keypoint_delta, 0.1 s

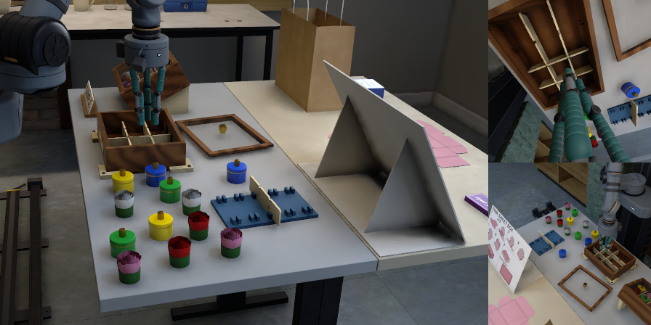R -204 532 1366, 0 100 1, 76 -1 65, 23. Base. Camera 1435, 2 42 91, 100 -5 0

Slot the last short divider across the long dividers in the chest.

R519501484497500506505500495
